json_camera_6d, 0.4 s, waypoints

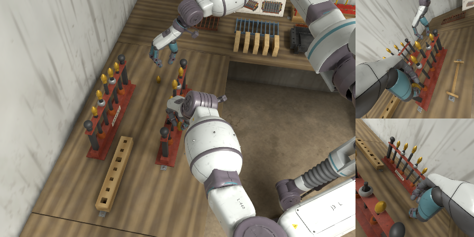R -57 -254 1474, 1 63 78, -98 14 -11, 25, tips 21 35 153, 34 80 154, 9 81 154. L 9 18 1226, -1 62 78, 63 61 -48, 11, tips 22 -42 153, 34 -73 154, 9 -74 155. Camera 1172, 0 -63 -77
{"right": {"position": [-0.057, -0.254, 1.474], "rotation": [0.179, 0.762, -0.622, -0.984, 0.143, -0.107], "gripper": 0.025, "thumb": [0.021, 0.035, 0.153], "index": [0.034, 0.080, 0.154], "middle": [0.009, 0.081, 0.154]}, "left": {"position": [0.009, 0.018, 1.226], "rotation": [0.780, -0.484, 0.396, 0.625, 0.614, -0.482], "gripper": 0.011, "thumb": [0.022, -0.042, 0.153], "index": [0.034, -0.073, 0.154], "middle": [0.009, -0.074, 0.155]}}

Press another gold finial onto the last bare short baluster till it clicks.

{"right": {"position": [-0.086, -0.234, 1.579], "rotation": [0.422, 0.699, -0.578, -0.907, 0.327, -0.267], "gripper": 0.025, "thumb": [0.022, 0.036, 0.153], "index": [0.034, 0.081, 0.154], "middle": [0.009, 0.081, 0.154]}, "left": {"position": [-0.035, -0.027, 1.231], "rotation": [0.781, -0.484, 0.395, 0.625, 0.620, -0.475], "gripper": 0.000, "thumb": [0.022, -0.058, 0.148], "index": [0.032, -0.066, 0.152], "middle": [0.009, -0.065, 0.150]}}
